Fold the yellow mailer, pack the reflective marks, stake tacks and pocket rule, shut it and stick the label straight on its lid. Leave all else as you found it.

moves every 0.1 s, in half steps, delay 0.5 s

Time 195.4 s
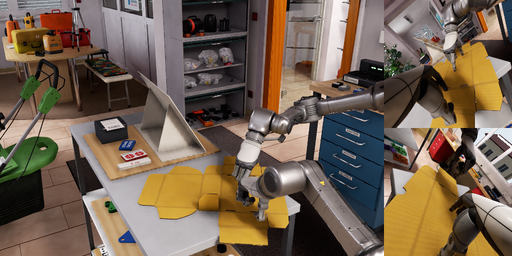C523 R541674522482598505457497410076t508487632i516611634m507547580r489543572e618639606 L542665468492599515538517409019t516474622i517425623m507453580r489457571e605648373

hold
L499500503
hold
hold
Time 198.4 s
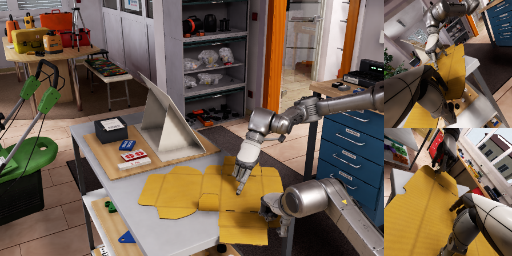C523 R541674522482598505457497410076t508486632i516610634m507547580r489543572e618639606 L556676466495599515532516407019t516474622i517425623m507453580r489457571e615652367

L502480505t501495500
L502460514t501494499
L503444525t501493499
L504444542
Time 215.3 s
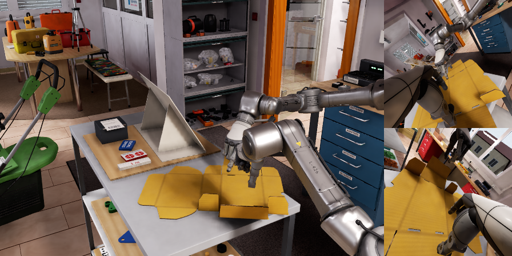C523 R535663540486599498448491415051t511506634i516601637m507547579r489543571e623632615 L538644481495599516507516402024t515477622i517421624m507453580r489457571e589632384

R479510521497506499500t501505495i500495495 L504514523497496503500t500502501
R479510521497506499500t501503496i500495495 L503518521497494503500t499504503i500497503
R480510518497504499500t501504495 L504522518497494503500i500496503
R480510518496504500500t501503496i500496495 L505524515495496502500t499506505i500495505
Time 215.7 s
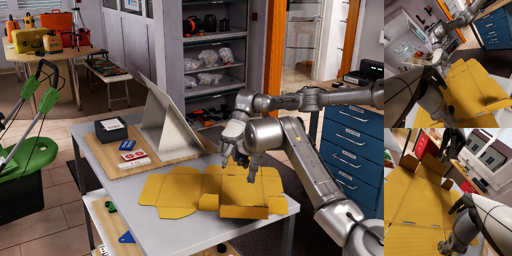C523 R531664545487599496445490417047t512509632i516597635m507547580r489543571e623631615 L538645488492599512510513401028t515480623i517419624m507453580r489457571e586632389

R478510519496506500500t501503497i500496495 L504526514495496502500t500501500i500498502
R479512521497506499500i500496496 L503530512497494503500t499504503i500498503
R478510519497506499500i500495498 L505532511497494503500t500501501
R478510519497504499500t500502500i500495500 L507532510497496503500t499504505i500496504
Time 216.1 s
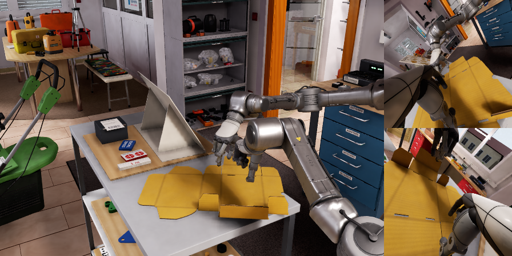C523 R526666550488599494442488420037t513515626i516589630m507547580r489543571e622631615 L538648494489599510513511401033t514484625i516415626m507453580r489457571e585633393

R480512518497504499500t501505500i501495500 L505530511495496504500t500501502i500498502
R480512518497506499500t501504500i501495500 L502530510495496504500t499503503i500497503
R483518516497506499500 L502532510497494503500i500498502
R491528509t500501500 L504532509497494503500t499504501i500497501
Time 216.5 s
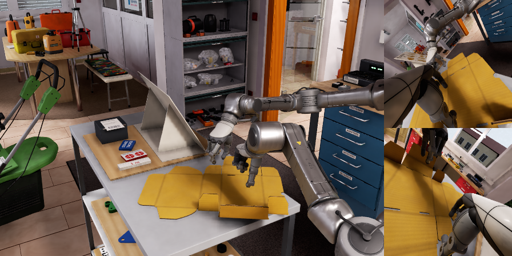C523 R521669554489599491439486422030t514519622i516583624m507547580r489543571e621632613 L539654497487599506517508402039t513487628i516411630m507453580r489457571e585636396

R498526501t501504500 L505534511497496503500
Rt500504499i500495498m500500499r500500499 L504538509497496503500t499505500i500495500
R502502499t501510498i502489496m500500497r500500497 L504540505t499508500i500492500
Rt501513497i502485495m500500496 L503536501t498510500i500490500
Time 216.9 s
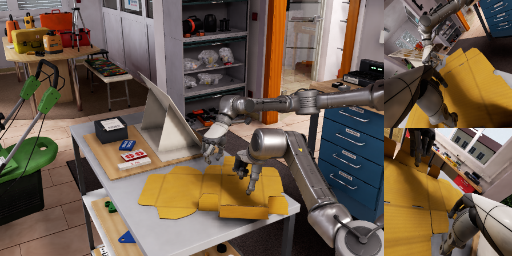C523 R516672558490599489436485425024t515522622i517577624m507547580r489543571e619633611 L539661499485599503520506402044t512491633i516407634m507453580r489457571e586640398

Rt500499502i499504502m500500501r500500501 L502532499t498511500i500490500
Rt499494502 L501530497t498509499i500491499
L502534495t499509498
L500532491t499509497
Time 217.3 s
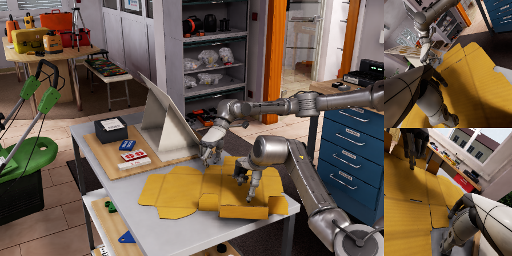C523 R515676560490599488435485426019t516526622i518574623m507547580r489543571e619635610 L539669501483598500523504403050t511495634i516403635m507453580r489457571e587645400

R498500496500500500500 Lt499508497
R498500496 Lt499508497
Rt500498501 Lt499508497
R498500486 Lt499509497
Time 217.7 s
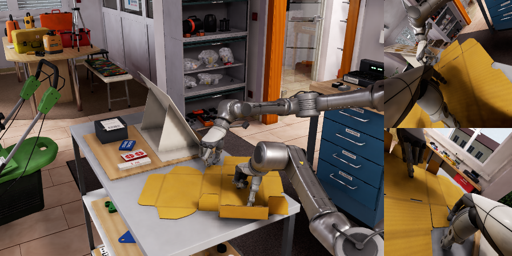C523 R515676560490599488435485426013t516530622i518571623m507547579r489543571e619635609 L539673503481598499523503403066t510504635i516390635m507453580r489457571e588647402

R493502470 Lt499507498
R494502468 Lt500503500i501502501
R498500481 Lt500499501
R500494491t500501501 Lt500497501i501503501
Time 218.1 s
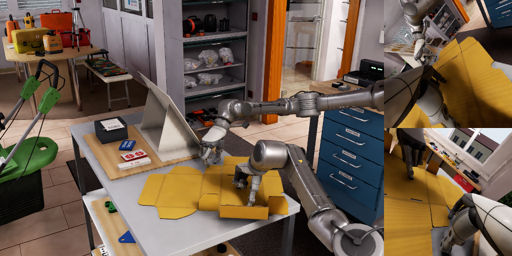C523 R515676560490599488435484426018t516527622i517575624m507547580r489544571e618635609 L539674503482598496523500403070t509507633i516387634m507453580r489457571e587646403

R500484491t500502501
R500466485t501503500 Lt500496501i501503501
R498448477498502501500t501505499 Lt501495501
R496442462498508501500 Lt501494501
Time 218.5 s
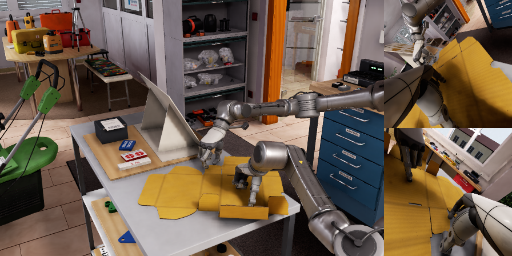C523 R514676556490599488435485426020t515524622i517575624m507547580r489544571e617635607 L539674503482598497523501403076t509512632i516386634m507453580r489457571e588647402

R494448448500516500500t502509498 Li501505502
R492462435500524500500t502510498
R490484425500530500500t502511499
R489508424498532501500t502511500 Li501506502
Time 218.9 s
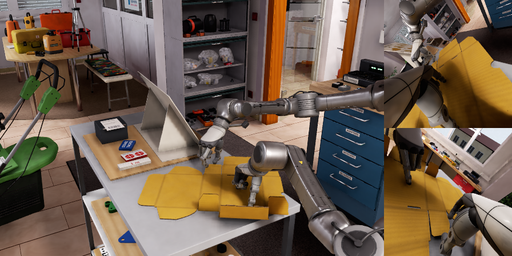C523 R514673555490599488435485426023t515522624i517575624m507547580r489544571e616634608 L539674502482598496523501403076t509511632i516386634m507453580r489457571e588647402

R487526427498534501500
R487540438498534501500t500501502 Li501506502
R490542443498532501500t499498502 Li501507502
R494542454501528502500t499497501
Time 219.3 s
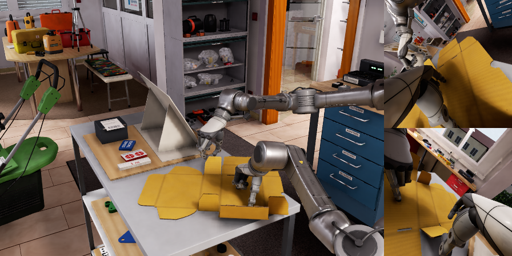C523 R513661548488599490427484433023t515522622i517575624m507547580r489544571e614630606 L540674502482598496523501403074t509510632i516386634m507453580r489457571e588647402

R496542467501524502500t499497501
R497534479501516502500t499496501
Li500507502
R501486506500494500500t499497500
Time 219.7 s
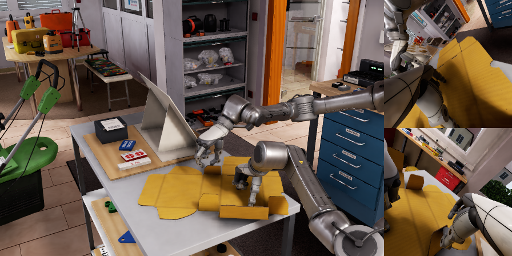C523 R510664533487599492414484452012t517533621i517575624m507547580r489544571e610636598 L539674502482598496524500403074t509510632i517386634m507453580r489457571e588647402

R504460523500480500500t500497500 Li500508502
R506448537500472500500e505446548
R509456549500470500500
R509466553500468500500 Li501509502
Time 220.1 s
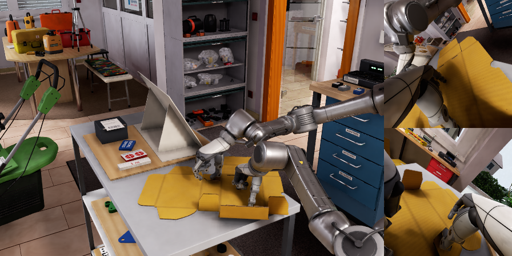C523 R509672527485599495407484467015t516530623i517575624m507547580r489544571e609644590 L539674502482598496524501403074t509510632i517387634m507453580r489457571e588647402

R509478558499468498500 Li501510503
R510482561499470498500t500501500 Li501511503
R511478563500472500500 Li501513503
R534480555500476500500 Li501514503
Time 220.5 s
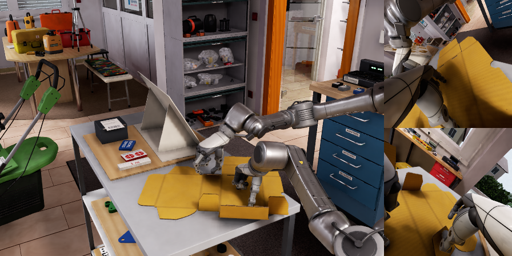C523 R510666531485599493411484457018t516526623i517575624m507547580r489544571e609639596 L539674502482598496524501403074t509510632i516387634m507453580r489457571e588647402

R569484541499482498500 Li501514503
R594496528499486498500
R603506519501486497500 Li501513503
R603520510501486497500
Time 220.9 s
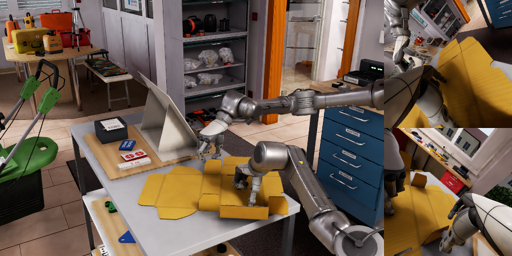C523 R512661543487599490423484438019t516526623i517575624m507547580r489544571e613630605 L539674502482598497524501403074t509510632i516388634m507453580r489457571e588647402

R600532503501486497500
R598542497499484498500
R597544495499484498500
R596546494500486496500 L501526493504500498500
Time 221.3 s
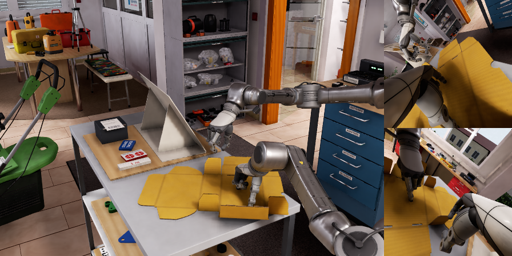C523 R525657553488599488433483428018t516527623i517575624m507547580r489544571e623627617 L539674502482598497523502403073t509511632i516389634m507453580r489457571e588647402

R593544493500486496500
R570544494499490498500
R535540495
R511530495
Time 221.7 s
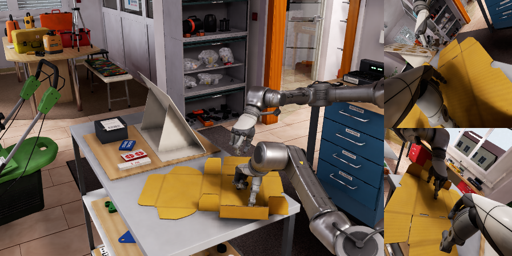C523 R546663554489599488441483421018t516527623i517575624m507547580r489544571e638630627 L539674502482598497523502403073t509511632i516390634m507453580r489457571e588647402

hold
Li502512503
hold
hold
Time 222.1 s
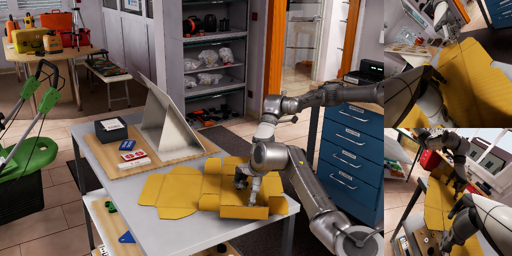C523 R564672554491599487449484416018t516527623i517575624m507547580r489544571e651632632 L540674502481598497523502403073t509511632i516390634m507453580r489457571e588647402

hold
R498500496
R498498495 Li502512503
R498498495
hold
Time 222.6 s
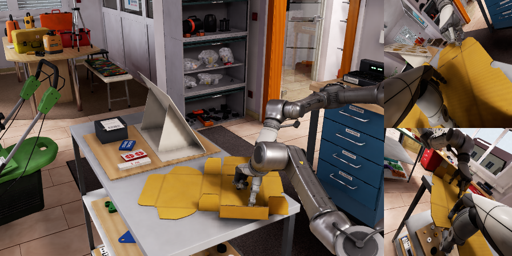C523 R566676553491599486449484416018t516527623i517575624m507547580r489544571e653634632 L539674502481598497523502403073t509511632i516390635m507453580r489457571e588647402

hold
hold
hold
hold
hold
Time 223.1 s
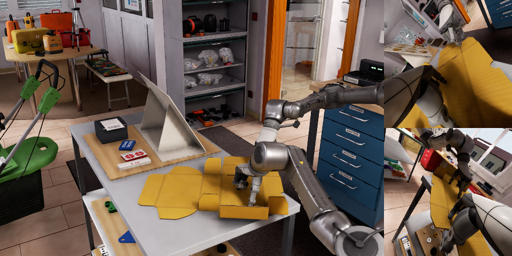C523 R566676553491599486449484416018t516527623i517575624m507547580r489544571e652634632 L539674502481598497524502403073t509511632i516390635m507453580r489457571e588647402

Li503512503
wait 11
Li502512503
hold
hold
hold
R499500483
R497502470502498499500
R498500477
R499494489t500501499
R502486495
R501478493
R500464485t501505499
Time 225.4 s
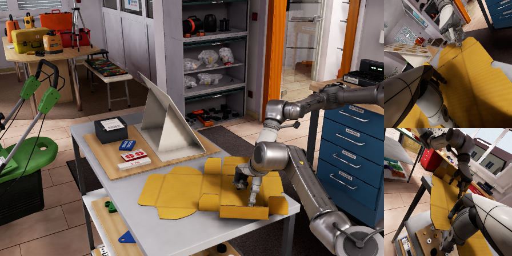C523 R566676551491599486449484416018t516527623i517575624m507547580r489544571e652635632 L539674502481598497524502403072t509511632i517391635m507453580r489457571e588647402

R499452474
R498450461t501507499
R496456453t501508498 Li502511502
R497468444t502509498
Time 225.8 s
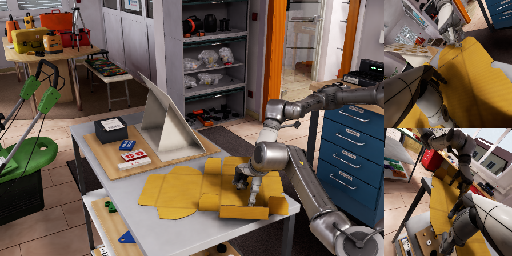C523 R565674549492599487450485415021t515523623i517575624m507547580r489544571e650635631 L539674502481598498524502403072t509511632i517391635m507453580r489457571e588647402

R494482439
R493498437t501506500 Li502512503
R493508437
R494514439t500501501
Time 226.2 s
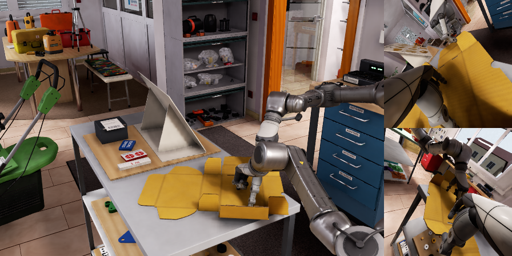C523 R565665544491599487450485415022t515523622i517575624m507547580r489544571e646632630 L539674502481598498524502403072t509511632i516391635m507453580r489457571e588647402

R494522443t500499501
R495530450
R495536456t500498501
R498538466t500498501
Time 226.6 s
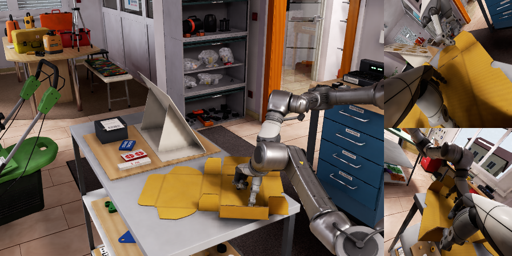C523 R564661532492599487450485415014t517531621i517575624m507547580r489544571e637633625 L539674502481598497524502403072t509511632i517390635m507453580r489457571e588647402

R500536476t500498501
R499522487t500498500
R499504498
R500478515t500498500
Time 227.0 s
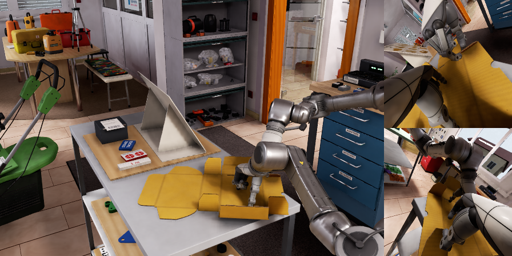C523 R562667521492599487450485415015t516530622i517575624m507547580r489544571e631640618 L539674502481598497524502403072t509511632i517391635m507453580r489457571e588647402

R503456531
R506450546
R505458555
R504470562
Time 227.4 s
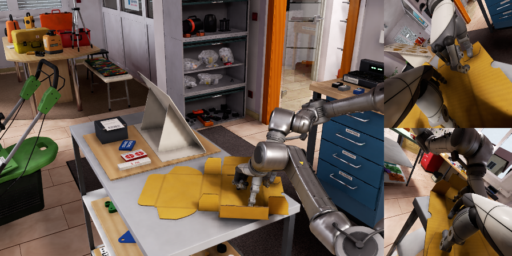C523 R562672517492599487450485415017t516528622i517575624m507547580r489544571e629645614 L539674502481598497524502403072t509511632i517391635m507453580r489457571e588647402

R506480566
R507482567
R501480565
R474484564499490498500
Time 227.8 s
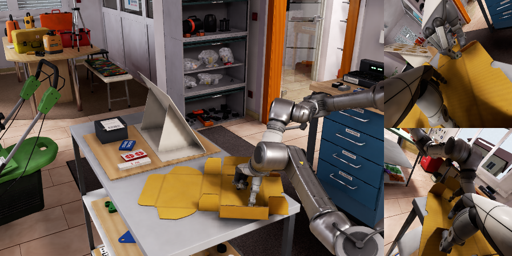C523 R563664525491599487450484415018t516526622i517575624m507547580r489544571e632639619 L539674502481598497524502403072t509511632i516391635m507453580r489457571e588647402

R447492566501480497500
R439508569501476497500
R449526572499474498500
R459540574500474500500
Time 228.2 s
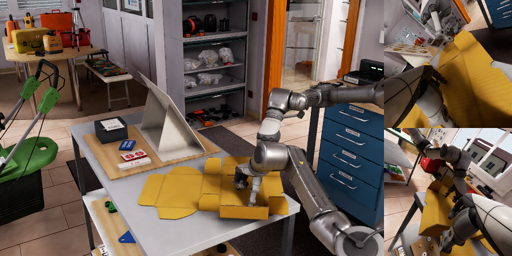C523 R564659539491599487450484415018t516526622i517575624m507547580r489544571e640631627 L539674502481598498523502403072t509511632i516391635m507453580r489457571e588647402

R466548575502476499500
R470552569502478499500
R475550560502480499500
R483542534503488501500
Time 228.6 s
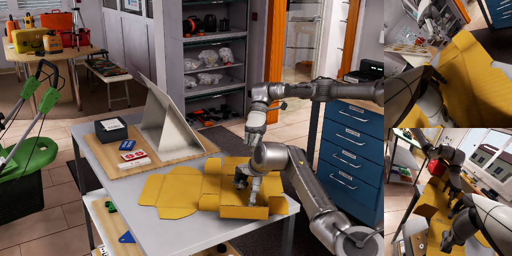C523 R555660554495599485462484409018t516526622i517575624m507547580r489544571e639626629 L539674502482598498524502403072t509511632i517391635m507453580r489457571e588647402

R494534511 Li501511502
R499520498
hold
hold
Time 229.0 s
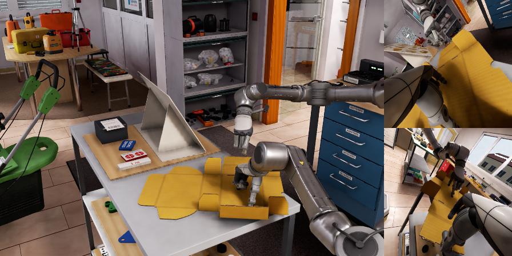C523 R548670570498599483478483404018t516526622i517575624m507547580r489544571e635629625 L539674502481598498523502403072t509511632i517391635m507453580r489457571e588647402

hold
R499500498500498500500
hold
R499498498
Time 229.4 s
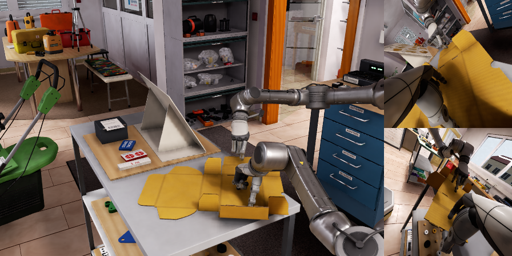C523 R546676573498599484482484403018t516526622i517575624m507547580r489544571e633632623 L539674502481598498523502403072t509511632i516391635m507453580r489457571e588647402

hold
Li502512503
hold
hold
hold
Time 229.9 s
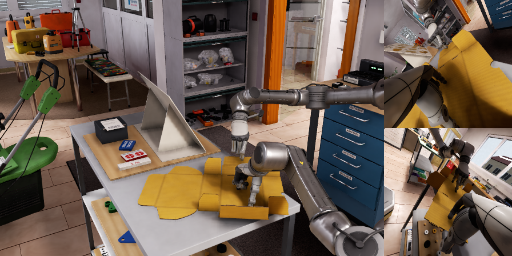C523 R546676573498599484483484403018t516526622i517575624m507547580r489544571e633632623 L540674502481598498523502403072t509511632i516391635m507453580r489457571e588647402

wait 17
R499502483
R498502472
R498500477
R499496489500502500500t500503500
R499488494t501505499
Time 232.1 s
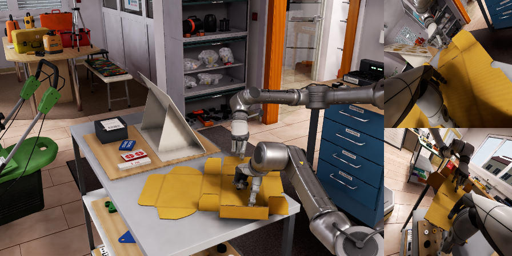C523 R546676573498599484482484403018t516526622i517575624m507547580r489544571e633632623 L539674502481598498523502403072t509511632i516391635m507453580r489457571e588647402

R499478494t501507499
R498464486497500499500
R499454478t502508498
R497454470496498500500t502510498e490484498
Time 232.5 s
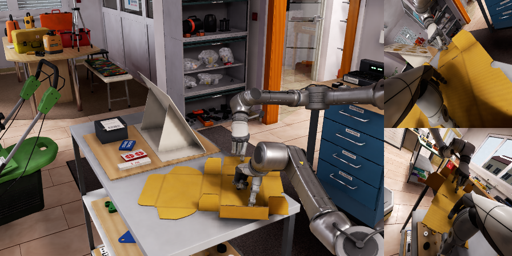C523 R546676570498599485482485403023t515522623i517575624m507547580r489544571e632632622 L539674502481598498523502403072t509511632i516391635m507453580r489457571e588647402

R497460464494498501500t501505498i500499499e488484497 Li503511502
R495468460t501508498i501494498m500500499r500500499e486490493
R495476460496500500500m500500498r500500498
R495486460496500500500t501509499m500500497r500500497
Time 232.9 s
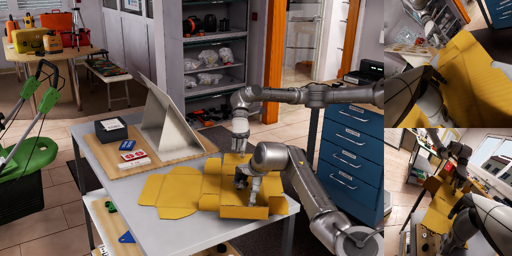C523 R546670569498599484481484403024t515520623i517575624m507547580r489544571e632631623 L539674502481598498523502403072t509511632i516391635m507453580r489457571e588647402

R497496464496500500500
R500512476496500500500t500507500i500497499m500500498r500501498
R501528488497500499500t500507500i500496499m500500498r500501498
R504540498510500498500t500505501i501495499
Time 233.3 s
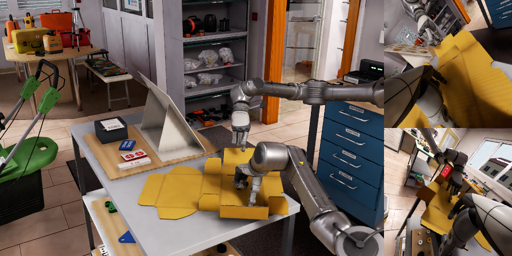C523 R546662563498598482482482403024t515519622i518572623m507547579r489544571e630627623 L539674502481598498523502403072t509511632i516391635m507453580r489457571e588647402

R507546501521500497500t500503502i501494499m500500498r500500498 Li502512503
R501520502515500500500t500505500
R500506500506500499500t500506500i501495499
Rt500507499i501495499
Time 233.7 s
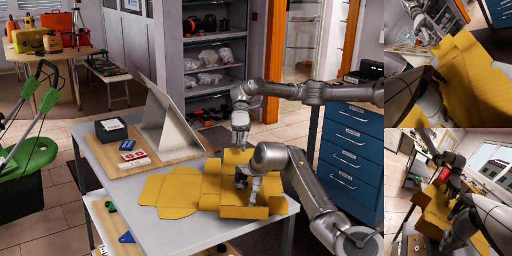C523 R545660558497598479482479404012t516529619i518568622m507547576r489544568e628627621 L539674502481598498524502403072t509510632i517391635m507453580r489457571e588647402

Rt500507499i501494499
Rt500508499i500494499
Rt500508499i500494499
Rt500508498i501494498
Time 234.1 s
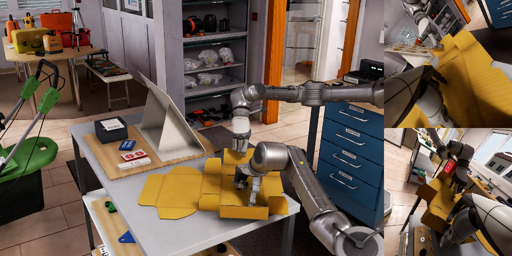C523 R546667559499599489482489402005t517533620i519562621m507547574r489544566e628628621 L539674502481598498524502403072t509510632i517391635m507453580r489457571e588647402

Rt500509498i501493497m500501499r500500499
Rt500510497i501492496
Rt501511497i502491496
Rt501512496i502490495
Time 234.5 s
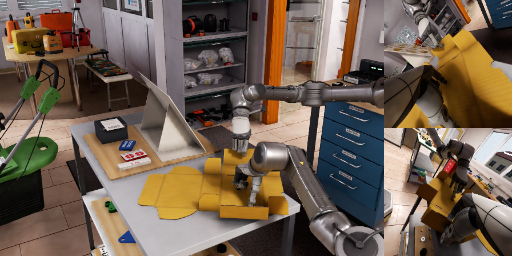C523 R546667559499599489482489402000t518539620i520556620m507547574r489544566e628627621 L539674502481598498524502403072t509510632i517391635m507453580r489457571e588647402

Rt501513496i502489495r500501499
Rt501514495i500488493m500500499
Rt501515495i501487493
Rt502517494i502487492 Li501511503
Rt502518493i502486491m500500499r500500499
Rt502518493
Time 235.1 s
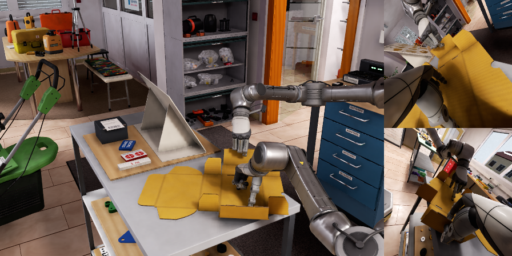C523 R546667559499599489482489402000t518540621i522555621m507548573r489544565e628627621 L539674502481598498524502403072t509510632i517391635m507453580r489457571e588647402

Rt502519492i503485490
Rt502520491i503484489m500500499
Rt502520491 Li502509502
Rt502521491i503483489r500500499
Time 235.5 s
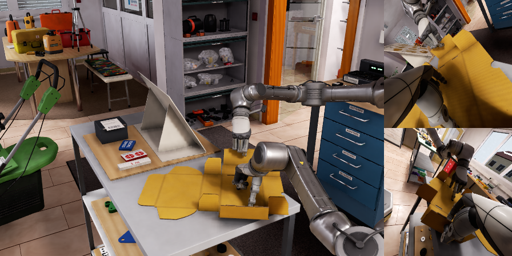C523 R546666559499599490482490402000t518540621i521554621m507548572r489545564e628627621 L539674502481598498524502403072t509510632i517391635m507453580r489457571e588647402

Rt502522490i503482488m500500499 Li502508502
Rt503522490i504482487r500501499
Rt503523489i504481486
Rt503524489
Rt503525488i505480485m500501499r500500499
Rt503525488 Li502509502
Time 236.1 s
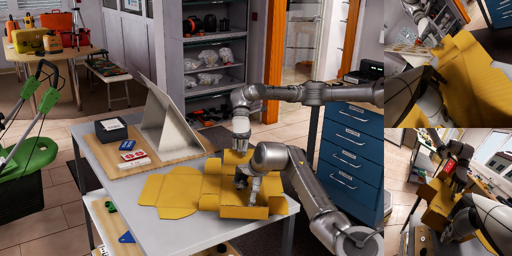C523 R546666559499599490482490402000t518540621i521554621m507548570r489545563e628627621 L539674502481598498523502403072t509510632i516391635m507453580r489457571e588647402

Rt503526487i505479484
Rt503527487m500500499
Rt503527487
Rt503527487 Li502510502
Rt503527487r499501499
Rt503526487 Li502511503
Rt503526487
Rt503526487
Rt503526487
Rt503526487 Li502511502
R500502496t503526487
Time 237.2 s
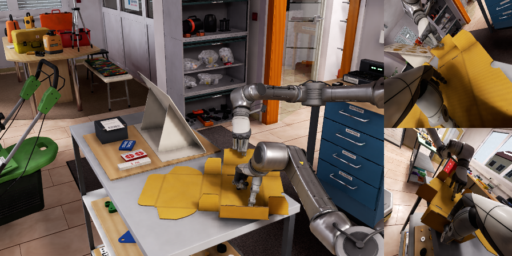C523 R546666559499599490482490402000t518540621i520554621m507549568r489547560e628627621 L539674502481598498523502403072t509510632i516391635m507453580r489457571e588647402

R500498496t503526487 Li502510502
R500492496t503526487
R501480493503500501500t503526487 Li502511503
R499470489504500500500t503526487
R500462480508500499500t503526487
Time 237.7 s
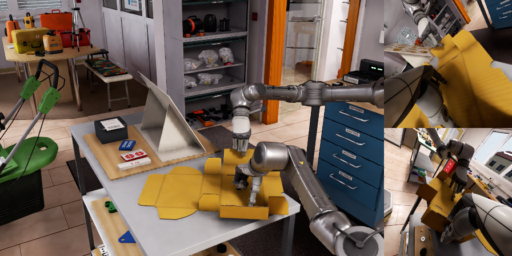C523 R546666559499599490482490402000t518540621i520554621m507549568r488547560e628627621 L539674502481598498523502403072t509511632i516391635m507453580r489457571e588647402

R498458472514500498500t503526487 Li502511502
R497458460525500497500t503526487
R495458452531500497500t503526487 Li502510502
R495464445528500498500t503526487
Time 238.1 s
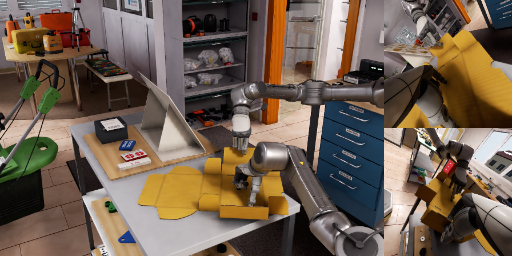C523 R546664559499600491482491402000t518540621i520554621m507549568r488547560e627626621 L539674502481598498523502403072t509511632i516391635m507453580r489457571e588647402

R496472447517498499500t503526487 Li502511502
R499486474500498500500t503526487i505478483
R501500508483500501500t503526487
R505508531475500503500t503526487
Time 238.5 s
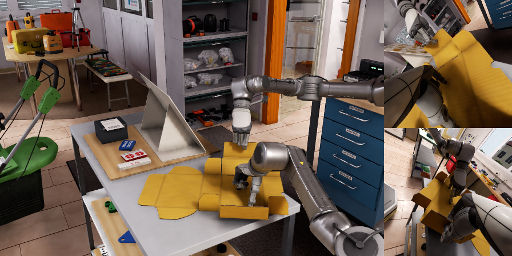C523 R545656554501600504481505402000t518540621i520554622m507549568r488547560e622620619 L539674502481598498523502403072t509511632i517391635m507453580r489457571e588647402

R505510535473500504500t503526487
R505512531473500504500t503526487e537522527
R504514529470500503500t503526487
R504516527470500503500t503526487
